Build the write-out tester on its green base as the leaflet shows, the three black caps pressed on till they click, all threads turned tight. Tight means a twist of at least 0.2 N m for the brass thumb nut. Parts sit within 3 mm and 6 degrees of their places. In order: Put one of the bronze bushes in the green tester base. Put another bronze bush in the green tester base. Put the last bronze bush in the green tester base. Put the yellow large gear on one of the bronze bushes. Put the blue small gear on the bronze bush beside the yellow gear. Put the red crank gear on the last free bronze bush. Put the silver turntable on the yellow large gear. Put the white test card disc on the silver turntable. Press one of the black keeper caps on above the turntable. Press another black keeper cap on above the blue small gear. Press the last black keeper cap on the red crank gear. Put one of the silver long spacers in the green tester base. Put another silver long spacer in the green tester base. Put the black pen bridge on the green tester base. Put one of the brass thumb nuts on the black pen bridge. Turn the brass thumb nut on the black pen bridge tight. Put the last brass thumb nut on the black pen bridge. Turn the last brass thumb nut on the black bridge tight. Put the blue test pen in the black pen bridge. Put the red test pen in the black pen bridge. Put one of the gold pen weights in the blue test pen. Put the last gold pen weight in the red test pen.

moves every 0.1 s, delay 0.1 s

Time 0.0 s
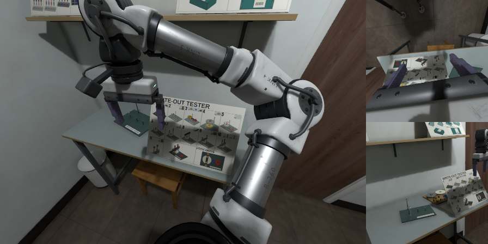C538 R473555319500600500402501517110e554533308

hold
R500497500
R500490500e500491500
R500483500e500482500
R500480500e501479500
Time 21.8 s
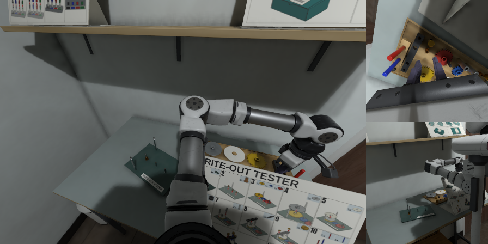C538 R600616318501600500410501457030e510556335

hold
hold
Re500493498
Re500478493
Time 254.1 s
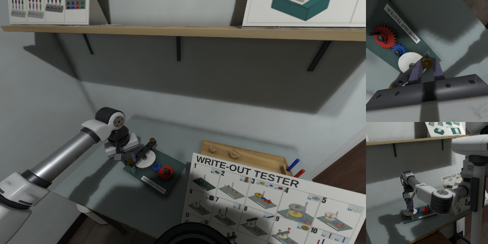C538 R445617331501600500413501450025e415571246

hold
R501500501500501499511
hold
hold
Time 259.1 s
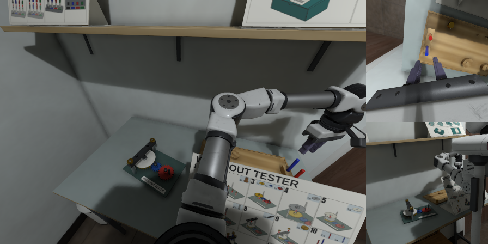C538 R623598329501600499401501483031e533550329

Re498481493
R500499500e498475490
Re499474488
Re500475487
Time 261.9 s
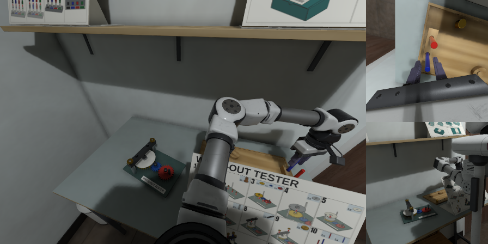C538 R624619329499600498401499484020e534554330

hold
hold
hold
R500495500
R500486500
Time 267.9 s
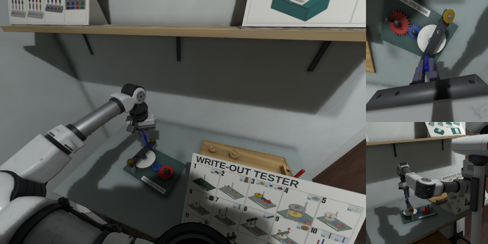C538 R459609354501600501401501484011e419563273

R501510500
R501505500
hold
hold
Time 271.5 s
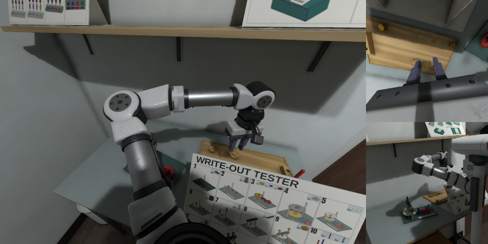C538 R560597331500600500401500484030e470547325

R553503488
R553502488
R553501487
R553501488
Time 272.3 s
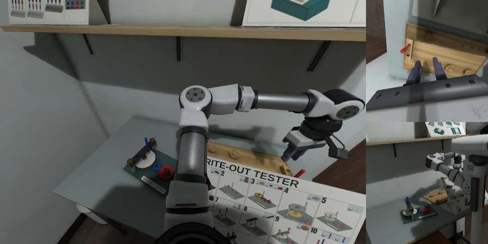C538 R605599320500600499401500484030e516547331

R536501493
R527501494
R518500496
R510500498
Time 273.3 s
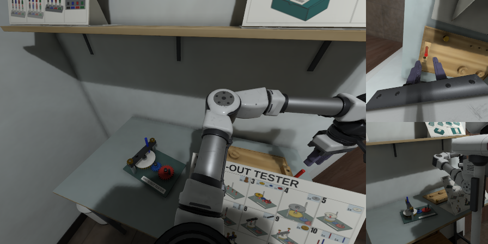C538 R619599317501600499401501484030e529548329

Re498480492
Re498473488
Re499472487
Re500473486
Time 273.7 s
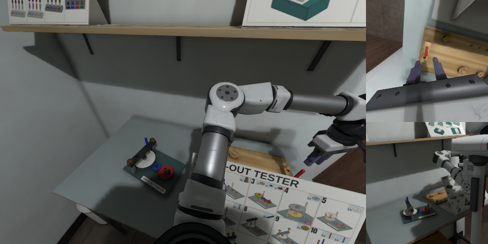C538 R619599317500600500401500484030e528537324

Re500477486
hold
R500499501
hold
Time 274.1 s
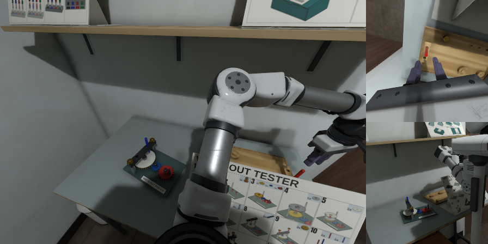C538 R619599317501600499401500484030e529532321

hold
hold
R501508500e502507504
R501517501500500501500e504518510
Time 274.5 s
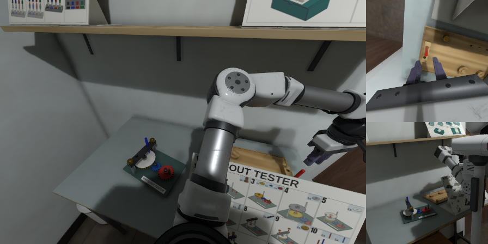C538 R619599317501600499401501484030e529533322

R502523501500500502500e506526513
R502525501500500502500e506527512
R501524500e504526511
R500523500e502525510
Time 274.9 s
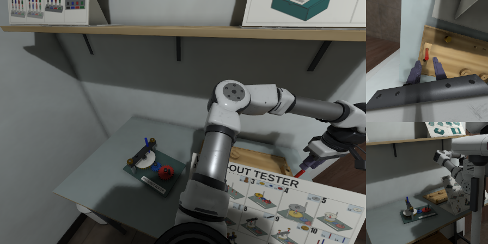C538 R620609317498600499401498484030e531544327

R500520500e501518507
R500517500
R500512500
R500509500
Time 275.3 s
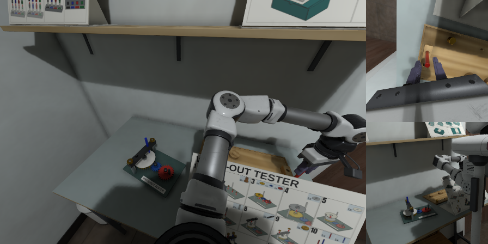C538 R620617317498600499401498484030e531550329

R500505500
hold
hold
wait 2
R500500500499500500470
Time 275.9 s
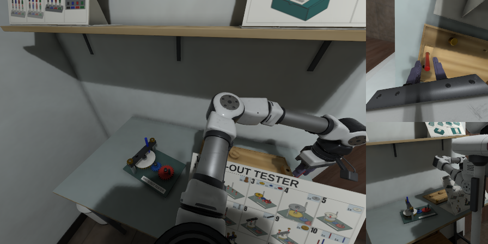C538 R620619317498600499401498484030e531550329

hold
R500500500500500500500
hold
hold
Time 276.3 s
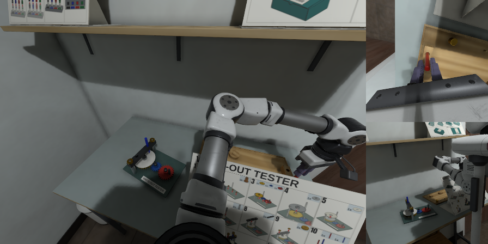C538 R620619317498600499401498484011e531551329

hold
R500495500
R500486500
R499476500e497495499
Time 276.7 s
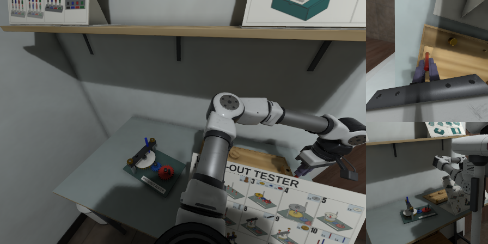C538 R620617317498600499401498484011e531549329

R496469500e494500502
R483469503
R466474505e469496507
R454481505e456504511
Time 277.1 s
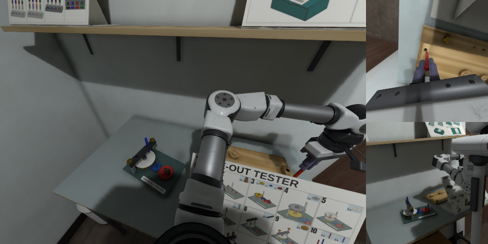C538 R614605318499600499401498484011e523548330

R449489506e451504509
R447494506
R446496506
R446496506
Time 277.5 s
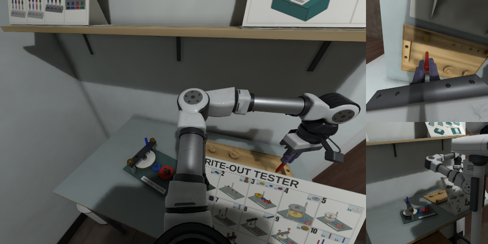C538 R592600321499600499401499484011e500549333

R446497506
R447497506500500500500
R447497506
R446497506
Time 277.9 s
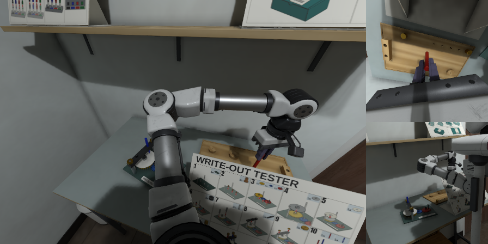C538 R569599324500600500401500484011e477550328

R446497507e448501477
R446496507e449500473
R447496506e451506472
R447497506e454511471
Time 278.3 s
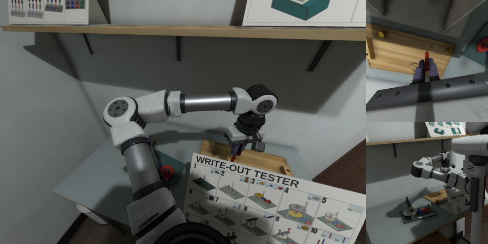C538 R546597327500600500401500484011e454552317

R447497506
R447496506e459504462
R447496506500500500500e461497455
R447496507e465500455
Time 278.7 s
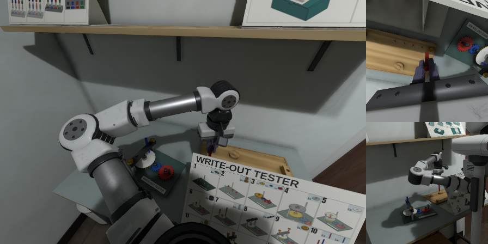C538 R523595329500600500401500484011e436554301

R447496507e470500455
R447497507e475492452
R447497506e479496455
R447496506500500500500e483502460
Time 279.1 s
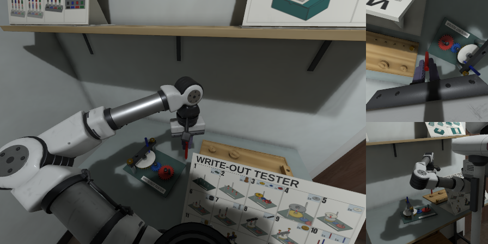C538 R499594332500600501401500484011e424554281

R447496507e487497460
R447496507e490496463
R447496506e492501469
R448497506500500500500e496494470
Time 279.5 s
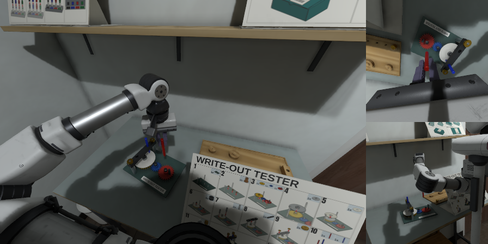C538 R476592335501600501401501484011e419554265

R451497506e498493475
R457497505e498499483
R465498504
R474498503
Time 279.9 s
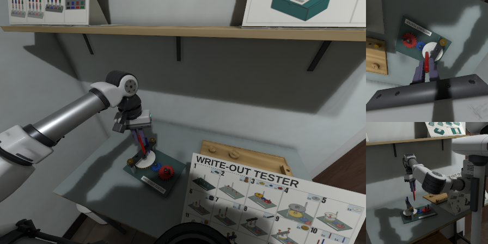C538 R456591338501600501401501485011e419553257

R482499502
R489499501
hold
hold
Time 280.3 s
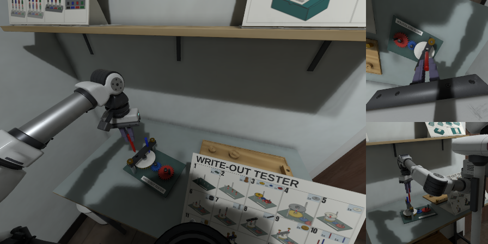C538 R449590338501600501401501484011e418553255

hold
hold
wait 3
R501508501500500500505
R501515502
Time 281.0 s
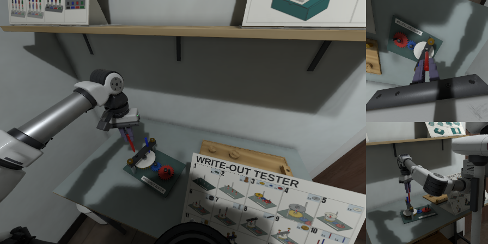C538 R449590338501600501401501484011e418554256

R501515502
R501513501
R501512500
R501512500
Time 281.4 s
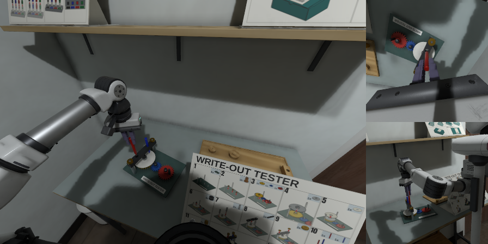C538 R450597339501600501401501484011e417557256

R500512501
R500512500
R500515500
R500519500
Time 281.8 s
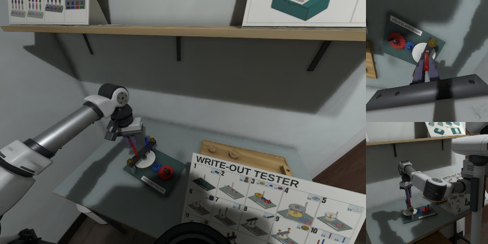C538 R450602339500600501401501484011e417560256

R500521500
R501519500
R501514500
R501509500
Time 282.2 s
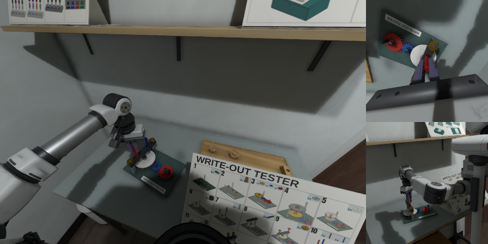C538 R450610339500600501401500484011e416564255

R501505501
hold
R501500500
hold
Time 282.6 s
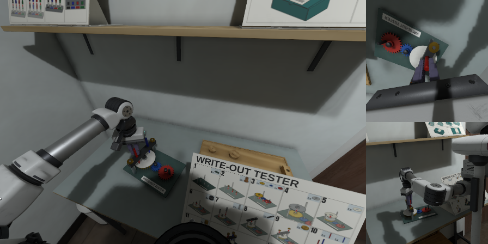C538 R450612339500600501401500484011e416565255

hold
R501500500500500499511
hold
hold
hold
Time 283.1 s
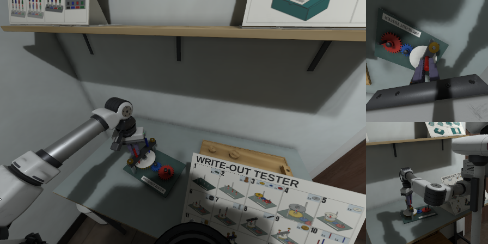C538 R450612339501600501401501484019e416565255

R500497500
R499488500
R500477500
R505465500
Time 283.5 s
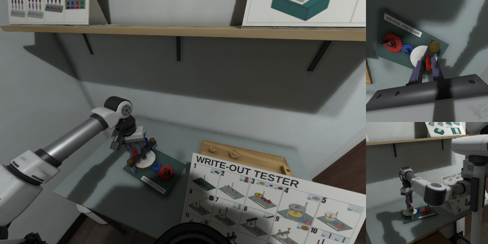C538 R450609339501600501401501484022e416562255

R514460499500498500516
R528466499500493500500e508473510
R541477498499488500500
R548487496499485500500
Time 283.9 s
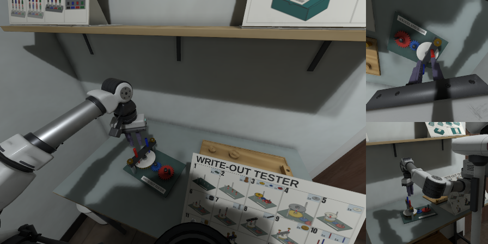C538 R459594339501600501403501477022e419552260

R551494496500485500500
R552498496500485500500
R552500496499485500500e511489527
R552501496500486500500e511495531
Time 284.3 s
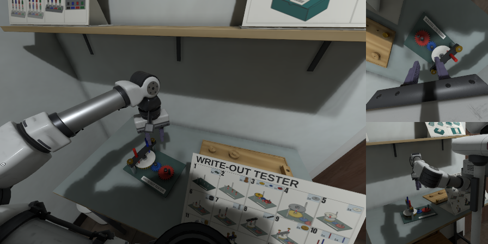C538 R481591337500600500410500456038e424544270

R551501496500486499500e512501536
R551501496500485499500e515500538
R551505496500485500500e517502540
R548515496500485500500e519504539
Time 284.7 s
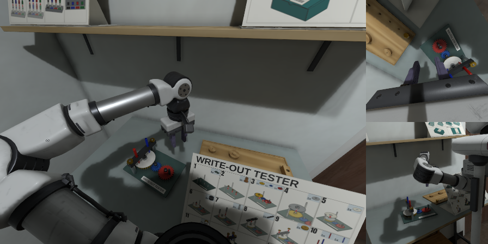C538 R503592335500600500422500437038e431544286

R542526497500485499500e517514538
R532536498500489499500e513523534
R524543498500494500500e510522527
R516544498500498500500e507517518
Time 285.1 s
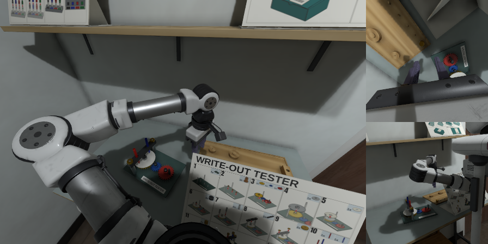C538 R520605333500600499435499424038e437551301

R509542499
R504535500
R502528500
R501520499
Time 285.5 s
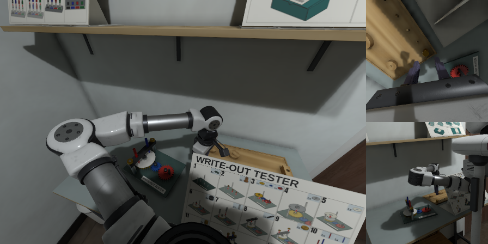C538 R524622333500600499436499423038e438558305

R500513500
R500506500
hold
hold
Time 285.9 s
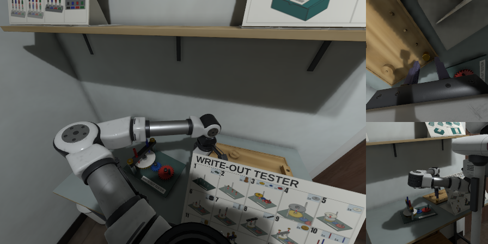C538 R524627333500600499436499423038e438559306

hold
hold
R500508501
R501516502501500500500
R501520502
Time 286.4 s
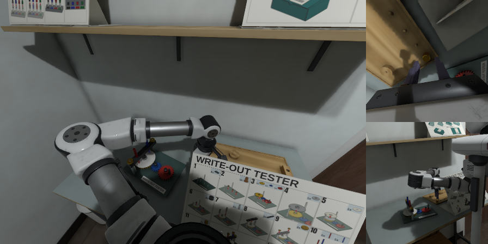C538 R524630333500600500436500423038e438561306

R501519501
R500516500
R500511500
R500505500
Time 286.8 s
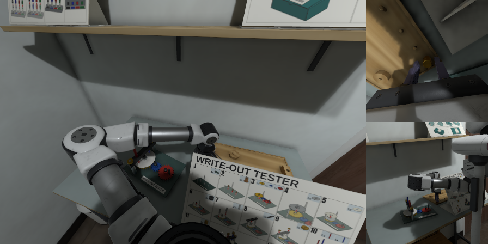C538 R524637334500600500436500423038e439564308

hold
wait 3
R500500500500500500462
hold
hold
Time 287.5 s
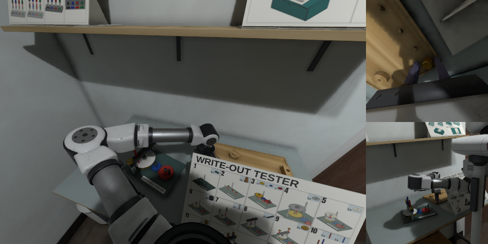C538 R524637334500600500436500423032e439564308

hold
hold
hold
R500496500
R500487500
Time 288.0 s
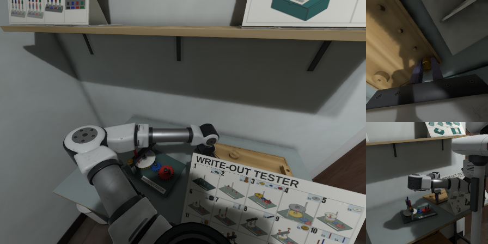C538 R524637334500600500436500423021e439564307

R494478502
R483472505
R472470509
R464472511
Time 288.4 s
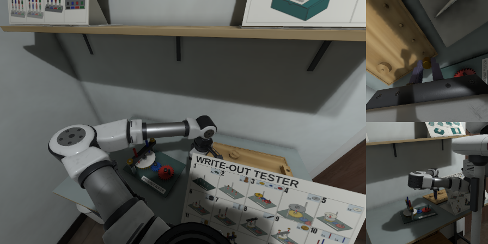C538 R518625336500600500436500423021e434559301

R460475512
R458477513
R458478513
R458478513
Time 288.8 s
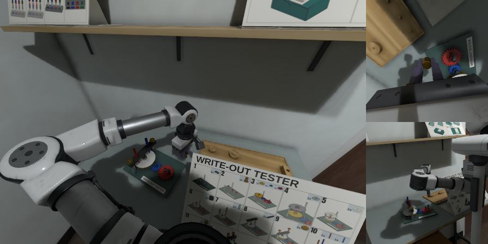C538 R500615341501600500436501423021e426557287

R458478513
R458478513
R458478513500500500500
R458478513
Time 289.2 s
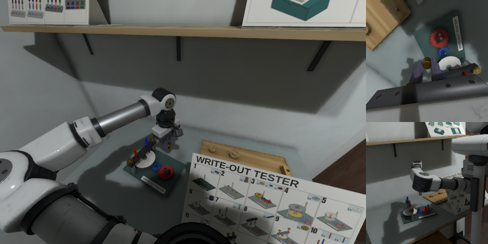C538 R481605347501600500436501423021e423555278

R459480512
R462481512
R468483510
R474486508
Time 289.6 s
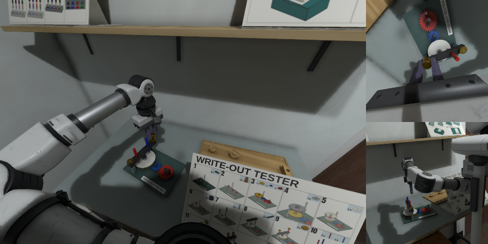C538 R465597352501600500436501424021e422554273

R481490506
R487493504
R492496503
hold
